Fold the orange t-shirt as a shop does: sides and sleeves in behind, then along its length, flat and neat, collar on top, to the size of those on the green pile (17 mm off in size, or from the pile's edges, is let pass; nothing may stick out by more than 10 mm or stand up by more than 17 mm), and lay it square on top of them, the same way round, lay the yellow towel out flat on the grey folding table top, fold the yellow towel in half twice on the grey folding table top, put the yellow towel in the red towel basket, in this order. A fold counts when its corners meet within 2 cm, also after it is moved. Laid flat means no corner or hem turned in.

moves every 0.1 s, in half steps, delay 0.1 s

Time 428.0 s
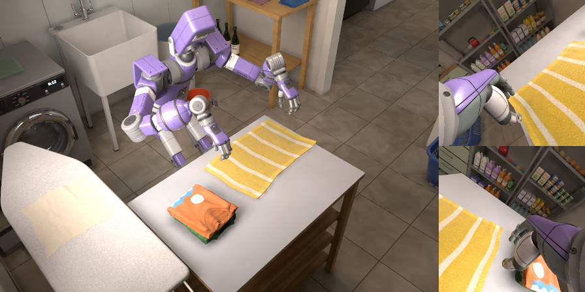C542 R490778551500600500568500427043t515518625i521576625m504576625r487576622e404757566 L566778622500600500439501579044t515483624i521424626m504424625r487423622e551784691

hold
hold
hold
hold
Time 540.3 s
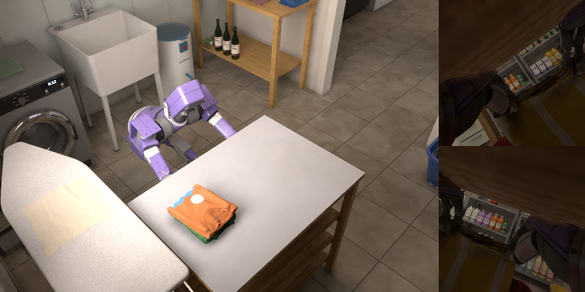C542 R547863524569567472548429449006t516531625i522552626m508552626r487548622e430851569 L575863550546571447452571552001t517464626i521447626m508448627r487453621e517866657

hold
hold
hold
hold
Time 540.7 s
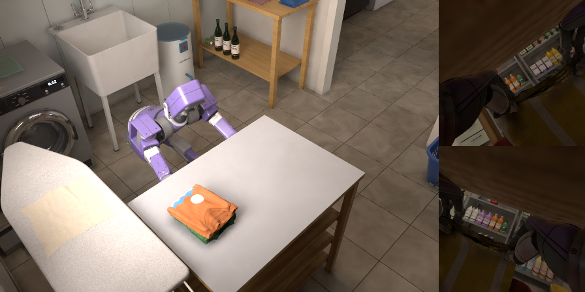C542 R547863524569567472548429449006t516531625i522552626m508552626r487548622e430851569 L575863550546571446452571552001t517464626i521447626m508448627r487453621e517866657

hold
hold
hold
hold
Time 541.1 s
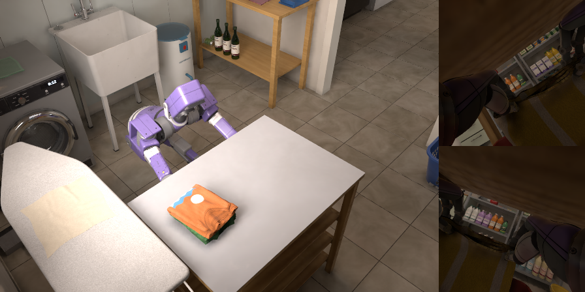C542 R547863524569567472548429449006t516531625i522552626m508552626r487548622e430851569 L575863550546571446452571552001t517464626i521447626m508448627r487453621e517866657

R501500498
R505500494 L505500497
R509502492 L510502490
R513502490 L512502489
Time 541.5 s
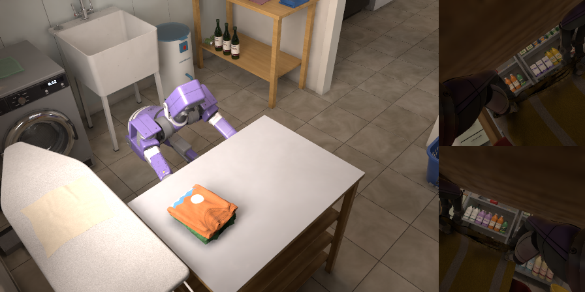C542 R548863523569567472548429449006t516531625i522552626m508552626r487548622e431851570 L576863549546571446452571552001t517464626i521447626m508448627r487453621e517866656

R514500489498500499500 L513500490498500499500
R512500489 L512500489
R510502490 L512502489
R505504494 L507504495
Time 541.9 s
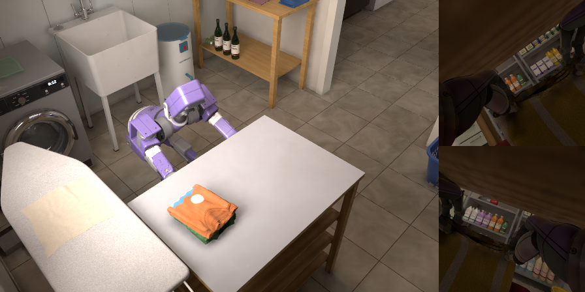C542 R551863520569566472548428449006t516531625i522552626m508552626r487548622e435849572 L578863547547570446452571552001t517464626i521447626m508448627r487453621e516863654

R502508501503502503500 L502508501502500501500
R499510502 L499508502503500503500
R497508503503500503500 L499508502505500504500
R496508502505498504500 L499508502505500504500
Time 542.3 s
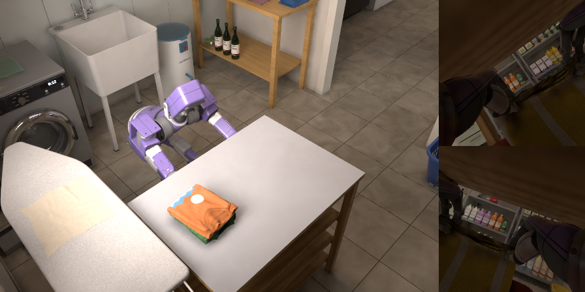C542 R551865520568568472548430448006t516531625i522552626m508552626r487548622e437849573 L579865547546571447452570553001t517464626i521447626m508448627r487453621e516862653

R496508502503500505500 L497508503502500504500
R492508509502500504500 L491508511502500504500e509508515
R485506519503500503500 L485508519505500504500
R481506520505500504500 L481508520
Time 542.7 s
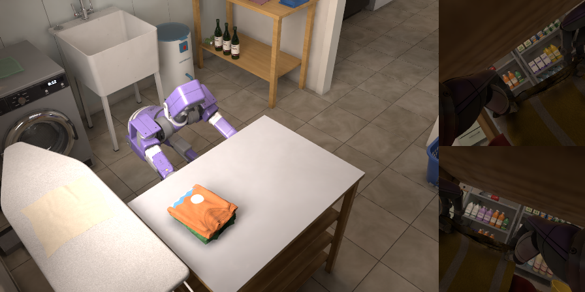C542 R550867522566570474550432446006t516531625i522552626m508552626r487548622e435849572 L577867548544574449450567554001t516464626i521447626m508448627r487453621e517862654

R481508520505500504500e470500483 L479506519503500503500
R483508517505500504500 L483508517505500504500
R486506514 L486506514505500504500
R489506514502498504500 L487506513503500503500
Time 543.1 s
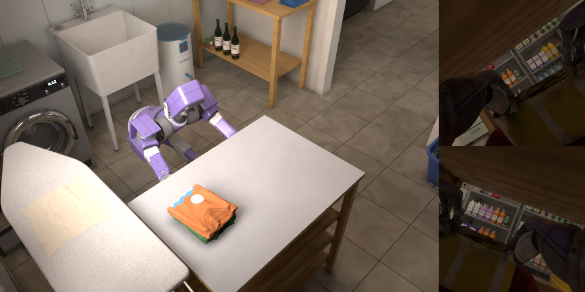C542 R546868526565572476552435444006t515531625i522551626m508552626r487547622e429850568 L573868553542576451448565556001t516464626i521447626m508448627r487453621e518867659

R487508513503500505500 L487506513503500503500
R486506514505500504500 L489508514505500504500
R487506513505500504500 L490508512505500504500
L494504508
